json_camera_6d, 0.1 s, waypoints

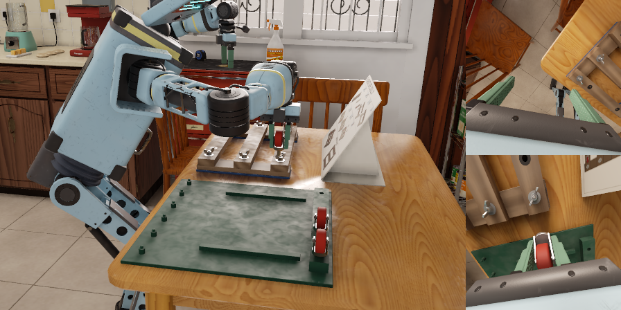R 136 -32 1456, -1 94 33, 98 7 -17, 32. L -23 -382 2051, -1 94 34, 24 33 -91, 110. Base. Camera 1338, 2 -94 -33
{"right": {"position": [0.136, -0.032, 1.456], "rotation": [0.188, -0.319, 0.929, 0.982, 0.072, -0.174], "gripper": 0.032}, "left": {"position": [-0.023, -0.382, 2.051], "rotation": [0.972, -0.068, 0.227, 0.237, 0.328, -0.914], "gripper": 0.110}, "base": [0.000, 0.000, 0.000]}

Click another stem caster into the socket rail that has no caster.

{"right": {"position": [0.123, -0.043, 1.488], "rotation": [0.182, -0.325, 0.928, 0.983, 0.075, -0.166], "gripper": 0.019}, "left": {"position": [-0.023, -0.381, 2.051], "rotation": [0.971, -0.064, 0.229, 0.237, 0.325, -0.916], "gripper": 0.110}, "base": [0.000, 0.000, 0.000]}
